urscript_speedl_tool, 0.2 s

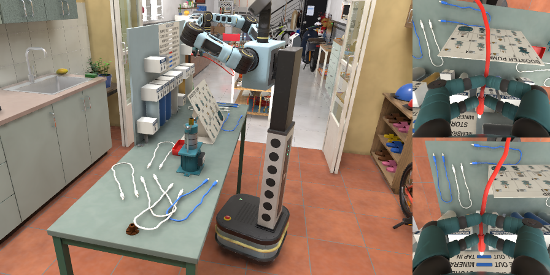R 4 302 2059, 1 100 0, -20 0 -98, 0, tips 19 -6 106, 19 7 108, -19 11 107, -19 -11 107. L -38 297 1849, -1 100 0, -12 0 -99, 0, tips 19 12 107, 19 -1 108, -19 -11 107, -19 11 108. Base. Camera 722, 1 40 92, 100 -3 0

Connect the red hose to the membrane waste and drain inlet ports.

speedl(in_tool([-0.046, -0.021, 0.252, 0.00, 0.00, 0.00]), a=5) # right
rq_move(254) # right
set_thumb([0.000, 0.000, 0.000]) # right
set_index([0.000, 0.000, 0.000]) # right
set_middle([0.000, 0.000, 0.000]) # right
set_ring([0.000, 0.000, 0.000]) # right
speedl(in_tool([-0.003, -0.007, 0.208, 0.00, 0.00, 0.00]), a=5) # left
rq_move(255) # left
set_thumb([0.000, 0.000, 0.000]) # left
set_index([0.000, 0.000, 0.000]) # left
set_middle([0.000, 0.000, 0.000]) # left
set_ring([0.000, 0.000, 0.000]) # left
set_base([0.000, 0.000, 0.00])
